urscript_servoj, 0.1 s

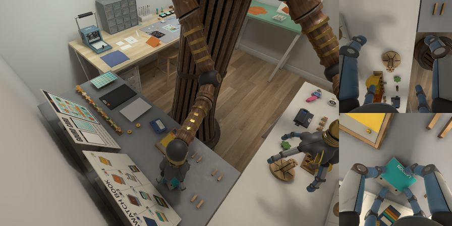R joints -51 37 80 86 -36 -92 -57, 664 -228 31, 0 0 -100, 88 48 0, 79, tips 0 -48 179, 46 0 179, 0 50 179, -46 0 179. L joints 55 54 -82 102 56 -103 130, 661 284 213, 0 0 -100, 0 -100 0, 195, tips 0 110 179, 110 0 179, 0 -110 179, -110 0 179. Torso joints 506. Base. Camera 927 -275 859, -62 3 -78, 1 100 3
servoj([-0.8931, 0.6471, 1.4026, 1.5000, -0.6357, -1.6115, -0.9994]) # right
rq_move(152) # right
set_thumb([0.000, -0.048, 0.179]) # right
set_index([0.046, 0.000, 0.179]) # right
set_middle([0.000, 0.050, 0.179]) # right
set_ring([-0.046, 0.000, 0.179]) # right
servoj([0.9649, 0.9480, -1.4342, 1.7795, 0.9721, -1.8000, 2.2703]) # left
rq_move(0) # left
set_thumb([0.000, 0.110, 0.179]) # left
set_index([0.110, 0.000, 0.179]) # left
set_middle([0.000, -0.110, 0.179]) # left
set_ring([-0.110, 0.000, 0.179]) # left
set_torso([0.506])
set_base([0.000, 0.000, 0.0000])

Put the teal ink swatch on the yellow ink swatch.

servoj([-0.9111, 0.6434, 1.4023, 1.5402, -0.6349, -1.6442, -1.0095]) # right
rq_move(172) # right
set_thumb([0.000, -0.043, 0.178]) # right
set_index([0.041, 0.000, 0.177]) # right
set_middle([0.000, 0.042, 0.177]) # right
set_ring([-0.039, 0.000, 0.177]) # right
servoj([0.9659, 0.9480, -1.4342, 1.7812, 0.9722, -1.8005, 2.2708]) # left
set_base([0.000, 0.000, -0.0001])
